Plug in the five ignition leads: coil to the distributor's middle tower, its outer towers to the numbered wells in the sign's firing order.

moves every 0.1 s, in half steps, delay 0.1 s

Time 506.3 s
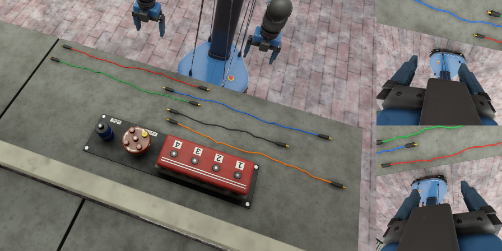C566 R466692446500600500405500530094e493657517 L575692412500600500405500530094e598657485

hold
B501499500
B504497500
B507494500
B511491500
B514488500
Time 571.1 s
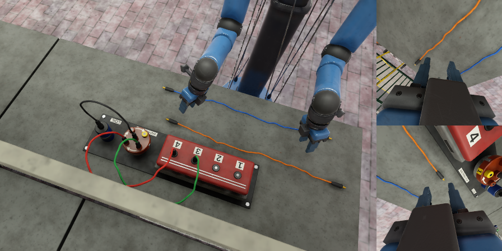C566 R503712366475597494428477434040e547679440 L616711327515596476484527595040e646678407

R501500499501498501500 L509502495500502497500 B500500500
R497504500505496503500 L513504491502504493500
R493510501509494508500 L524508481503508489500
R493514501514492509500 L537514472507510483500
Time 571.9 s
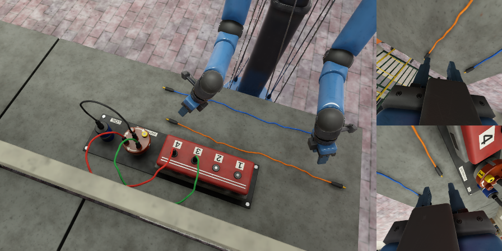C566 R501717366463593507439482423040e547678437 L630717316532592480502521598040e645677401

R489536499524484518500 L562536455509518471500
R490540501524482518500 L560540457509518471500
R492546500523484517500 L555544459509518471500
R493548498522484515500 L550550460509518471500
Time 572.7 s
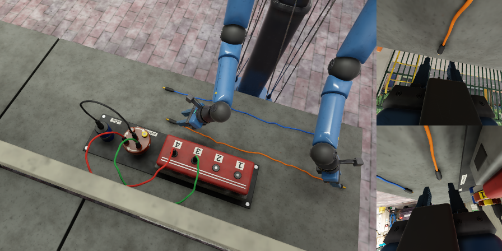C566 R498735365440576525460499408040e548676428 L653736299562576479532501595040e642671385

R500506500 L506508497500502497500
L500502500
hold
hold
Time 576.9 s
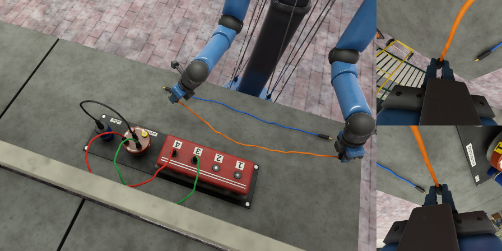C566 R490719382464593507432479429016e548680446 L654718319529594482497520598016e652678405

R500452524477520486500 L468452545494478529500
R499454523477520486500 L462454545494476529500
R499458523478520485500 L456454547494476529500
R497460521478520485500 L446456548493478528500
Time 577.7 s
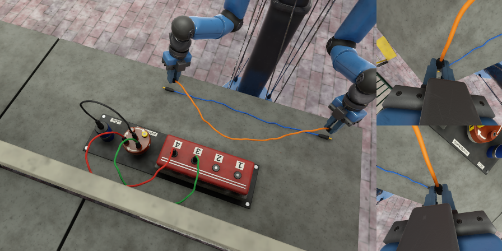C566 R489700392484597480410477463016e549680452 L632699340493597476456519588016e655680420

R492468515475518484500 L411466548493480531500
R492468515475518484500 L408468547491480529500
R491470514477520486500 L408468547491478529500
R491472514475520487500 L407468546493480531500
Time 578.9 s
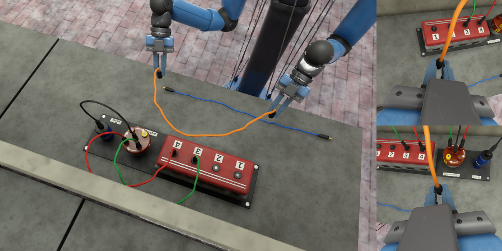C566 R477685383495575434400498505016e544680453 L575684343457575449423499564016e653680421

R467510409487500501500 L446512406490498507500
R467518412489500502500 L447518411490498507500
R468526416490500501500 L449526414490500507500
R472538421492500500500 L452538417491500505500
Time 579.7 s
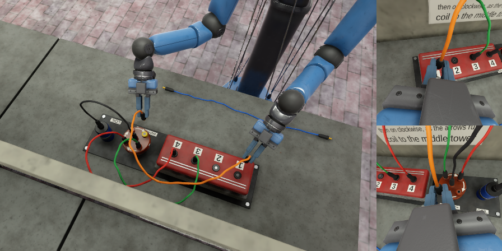C566 R463699348496565424400500505016e529675440 L554700308453566441422500563016e635675402

R494558478 L489564472500500500500
R498540489 L497548484
R499522493 L500528492
R500510497501500499500 L500512497500500500500
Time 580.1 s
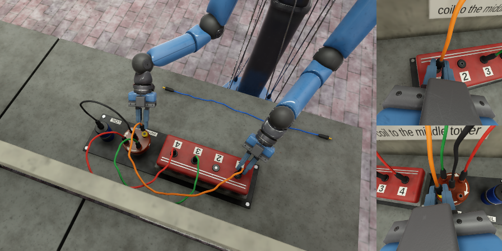C566 R462710343496565424400500505016e527674437 L551712302453566442422500563016e632673397

hold
hold
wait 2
R501510501 L501508499499502501500
R501518499499498501500 L504518499
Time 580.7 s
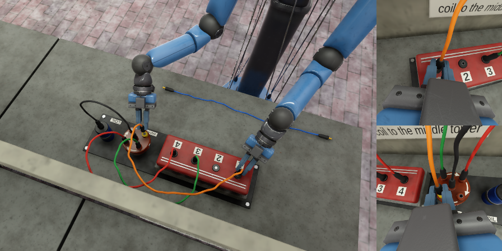C566 R462711343496566425400501505016e527674436 L551713302453566442422500563016e632673397

R501518499 L503520500
R500512500500500500500 L500514500
R501510501 L499510501
R501512501503500500500 L500512503501502499500
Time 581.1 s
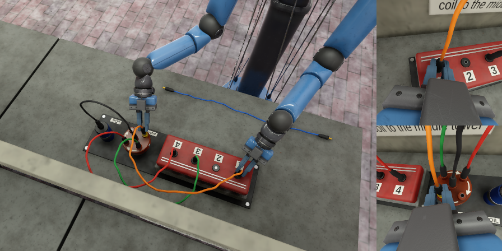C566 R462715343497566425400500505016e527674436 L552717302452565442423500564016e632673397

R500518503 L503516503504502499500
R500526506506498500500 L503526503506500497500
R501534507509500498500 L504536504506500495500
R501540507511500498500 L505544506507500493500
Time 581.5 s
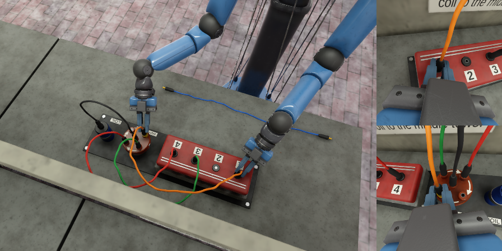C566 R462717343497566425400500504016e526674436 L552718302451566443423499564016e632672396

R501548510514500498500 L505550506512500492500
R501558510517500495500 L507560507515500489500
R501568510520498495500 L507572507515502487500
R501574510520498495500 L508580506516502485500
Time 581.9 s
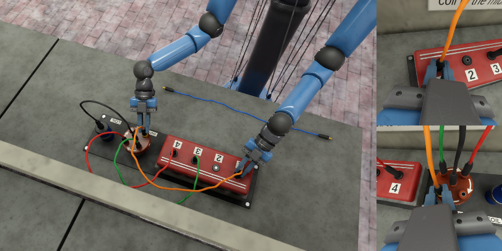C566 R462719343497567426400500504016e525673434 L552720302450566443424498564016e631671395

R501574510520500495500 L508578506518500484500
R489514488501500499500 L489512488501500499500
hold
hold
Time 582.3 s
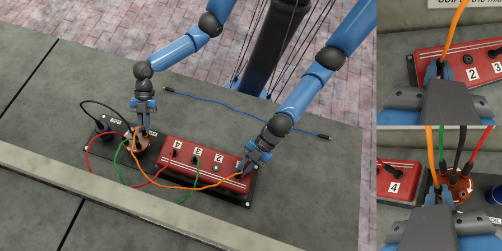C566 R462719343497567426400499504015e525673434 L552721302450566444424498565015e631672394

hold
hold
R489518491501502501515 L489514491501500499514
R489520491 L489516491
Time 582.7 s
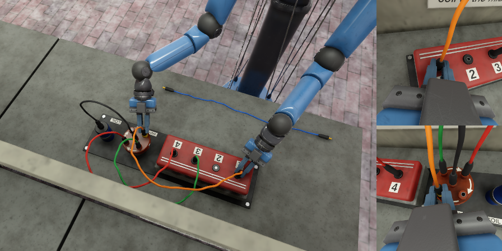C566 R462719343498567426400501503015e524673434 L552721302450567444424498565015e631672395

L489518491
L489516491
hold
R497504497501502501500
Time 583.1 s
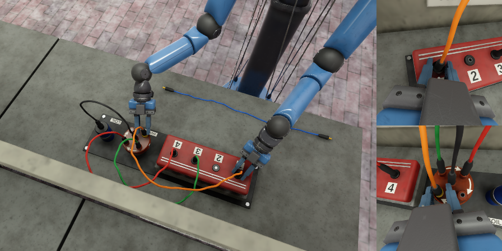C566 R461721342498568427400501503030e524673434 L551723301451568445424498565030e630671394

hold
hold
hold
hold
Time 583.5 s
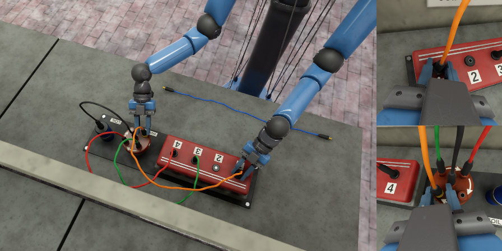C566 R461721342498568427400500504030e524672434 L551723301451567445424498565030e630671394

hold
R497498505 L504496507
R498492515 L509490516
R498478534501498501500 L521478529501502499500
R501466552504496504500 L530464540502504496500
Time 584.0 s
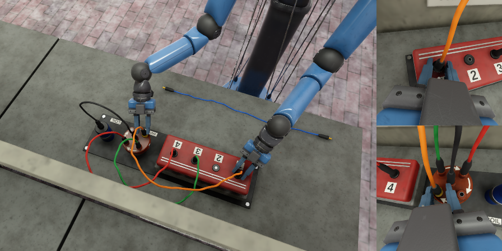C566 R460721343498568427400500504030e525673435 L551722302451567445424498565029e632672395

R504456564511492509500 L541454549504508486500
R505450568520486514500 L545448553506514476500
R502452568525482516500 L544448552507516472500
R502460562526482517510 L544454549509518471511
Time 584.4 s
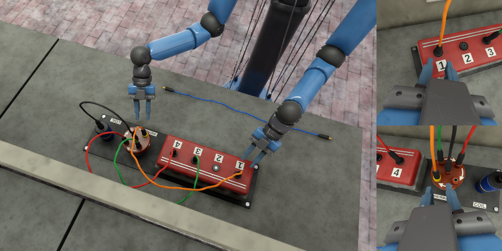C566 R461711357497574433400493497030e528675440 L560712313454574450429504570029e638676403

R505470557526482517500 L549464545507518469500
R510480553526482517500 L556476541507518469500
R517490549526480517500 L562488539509518468500
R522498545526480517500 L566496535509518468500
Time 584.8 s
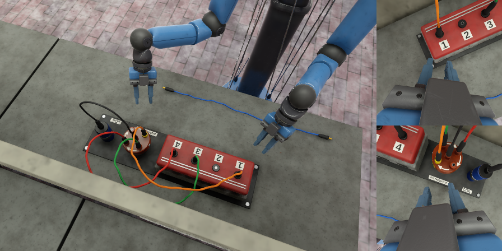C566 R462704369495585448403483481040e530676442 L571704323466585459441514579029e640677405

R525506540526482517500 L571506531507518469500
R526514535526482517500 L574514528507518469500
R525518534526482517500 L574518528509518468500
R525520534526482517500 L574520528510518469500
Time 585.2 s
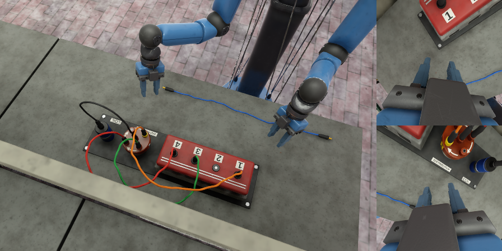C566 R467705379489593465410476463040e535677443 L586705330482593468457522588040e643678408

R527522533526482517500 L572522527509518471500
R527524533526482517500 L569524526507518469500
R527524533526482517500 L569526526507516469500
R525526531526482517500 L569526526507516469500
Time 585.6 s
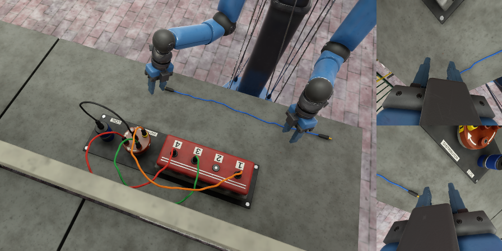C566 R473710386480596482420474446040e542679447 L602710336500597475475524594040e647679411

R525526531526482517500 L568526525507518469500
R525528531525482516500 L565526525507518469500
R524530530523482517500 L565530525507518469500
R524532530524482518500 L564532523507518469500
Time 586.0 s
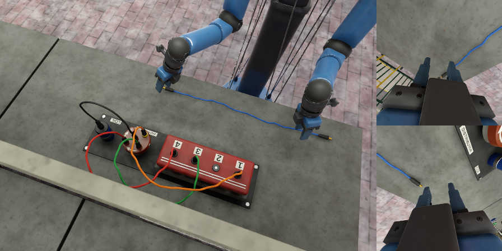C566 R479716393470595498432476431040e549680452 L617716341520596479494522597040e651680416

R524534530526482517500 L561534523507516469500
R523536528526482517500 L560536525509516471500
R521538527526482517500 L558538523509518471500
R521542527526482517500 L557540522507518469500
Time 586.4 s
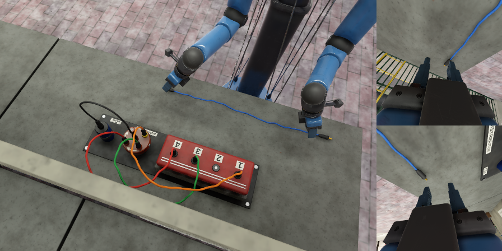C566 R484723399458590509444482419040e555680459 L629722346536591481509517598040e655680422

R520542525523482517500 L554542521506518471500
R520544522522482515500 L551544518507518472500
R517540519520484514500 L544540517507514475500
R515532516516488512500 L533532513504512480500
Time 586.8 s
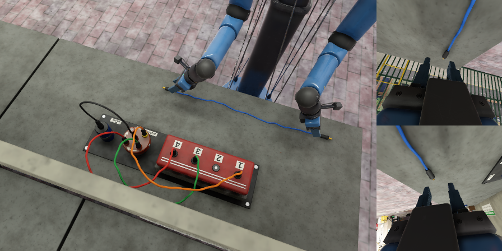C566 R489733405443580520459493409040e557680465 L643733351555581479528506596040e658680427

R509522510509492508500 L522522510502508487500
R505514506507496505500 L514512506502504493500
R503506503504498502500 L505506503502502496500
hold
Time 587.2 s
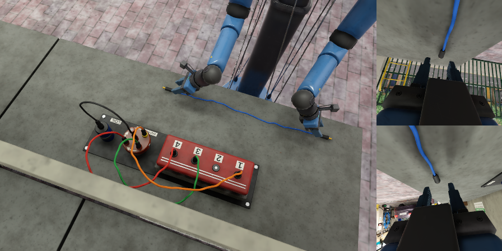C566 R491739407436574523466500406040e557680467 L649738353562575477534500594040e660680429

R500500500
L499498499
hold
hold
R494504503 L507506499
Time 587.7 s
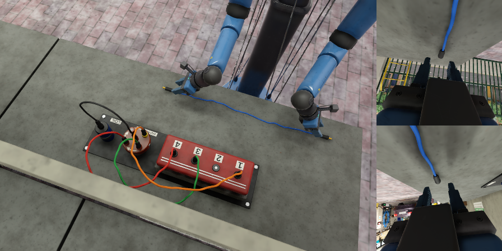C566 R491739407436574523466500406040e557680467 L649738353563574478534499594040e660680429

R487512506 L513512496
R477524510 L524522494500498500500
R468534512 L535532491
R467538511 L536540489500498500500
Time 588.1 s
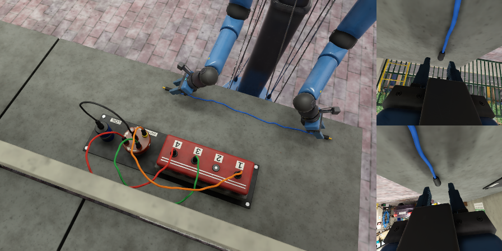C566 R487743409437574523466500406040e557680466 L653742352563574478533499594040e660680429

R471540510 L530542492
R481532506 L519532494
R490518504 L510520496
R493512504
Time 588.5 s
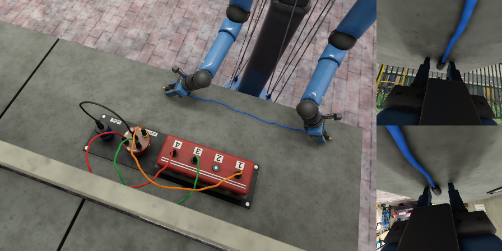C566 R482750411436574523466500406040e557680463 L659750350563574478533499594040e659680429

R493512504501500499460 L504510499500500500460
R494514503
hold
hold
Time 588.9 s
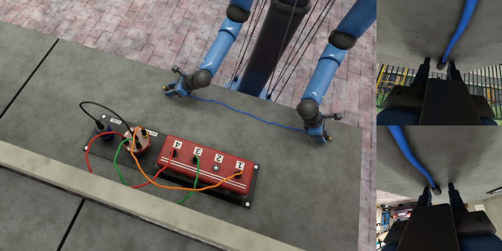C566 R482750411437574522466500406040e557680463 L659750350563575478533500594040e659680429

hold
hold
hold
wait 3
R494504503499502499500 L499500499500498503500
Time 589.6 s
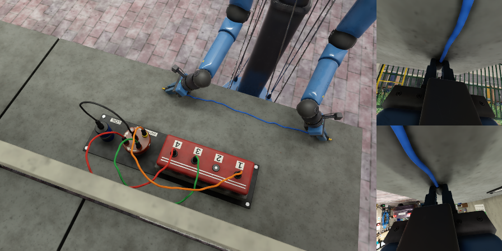C566 R482750411436574523466500406016e557680463 L659750351563574478533500594016e659680429

R494494503497502497500 L496488498498496504500
R494472500492506494500 L489466502498492510500
R497448500486510491500 L484446506496490517500
R500440503482516489500 L480440510493486522500
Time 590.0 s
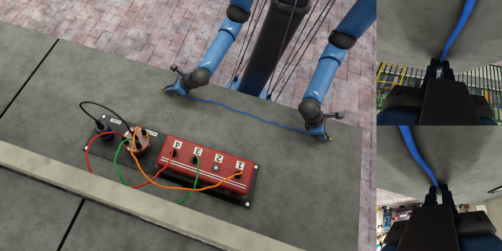C566 R481747411439576522464498407016e558680464 L658746350561577479530502595016e660680430

R500440503479520489500 L475440511493480525500
R499444499478520487500 L473442508494478529500
R497448497478520485500 L473446506494480529500
R496448496478522485500 L471448507493480528500
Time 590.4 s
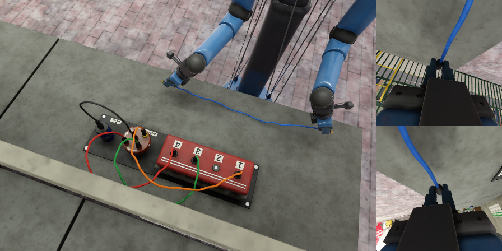C566 R481734411449584517451487414016e559680465 L653733353547587482515512598016e661680434

R497448497478522485500 L470448508493478528500
R497448500477522486500 L470448508494478529500
R497448500477522486500 L465448509494478529500
R496452498477522486500 L461450511493480528500
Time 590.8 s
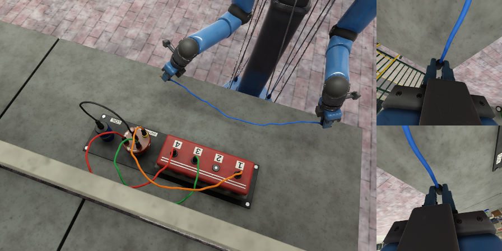C566 R480722411461592508436479426016e559680462 L646721354529594484496518598016e661680435

R493454495477522486500 L454452512493480528500
R492456494477520486500 L446454511494480529500
R492458494477520486500 L440454511494480529500
R493460495477522486500 L431456513494478529500
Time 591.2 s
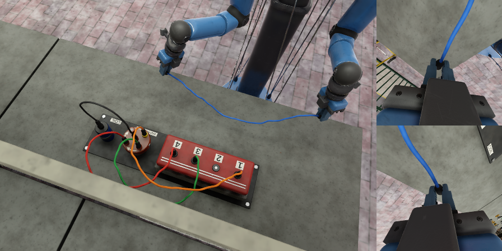C566 R479712410472596496423475442016e556680459 L636710357511598482476520595016e661680436

R493462495477522486500 L423458513494478529500
R491464492475520484500 L414460515494480529500
R491466492475520484500 L407464516493480531500
R489466491475520487500 L401466516493480531500
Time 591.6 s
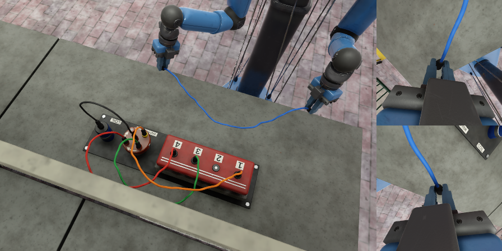C566 R478704409479597484413475458016e551680456 L621702359495597478459518589016e662680433

R489468491475520487500 L397466517493482528500
R488470489475520487500 L396466518493482528500
R488472489475520487500 L397468517494482529500
R488472489475520487500 L396468516493482531500
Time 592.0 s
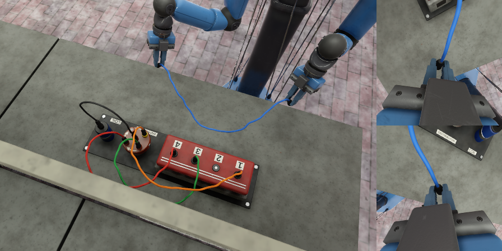C566 R475697407486594469405478477016e547680454 L599694364478593471442512581016e661680428

R488472489474520486500 L396468510491480529500
R484474485472518487500 L397474493491482526500
R481474476472518487500 L399480475492486524500
R476478455474516489500 L411488448489490518500
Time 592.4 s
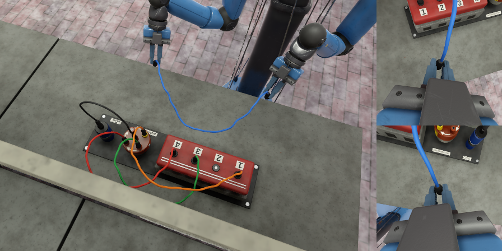C566 R472691404489587453401485496016e544680454 L576687366464585462429502571016e654680423

R468482435474514489500 L423496426488494514500
R465492419476508492500 L433504413488498511500
R462500410482502495500 L441508408488498508500
R464504406485498498500 L446510406490498507500
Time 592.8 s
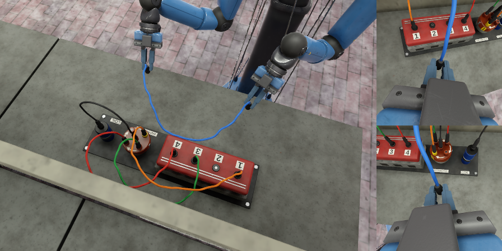C566 R465686390490576436401495509016e538679451 L555685352455576452425497566016e642679416

R464508406487496498500 L447512408490498507500
R464516409489496499500 L448518409488498505500
R467524412490496501500 L450526411488500505500
R469534418492496500500 L454536415491500505500
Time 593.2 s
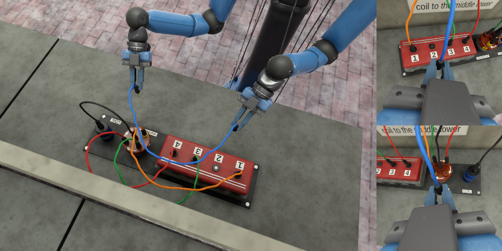C566 R457689370494569428400499508016e528676444 L543688332453570446424498565016e632675407

R472546423494498500500 L459546421493498504500
R475560436496498501500 L466560432
R480568448497498500500 L474570440
R488566463 L483570457499500501500
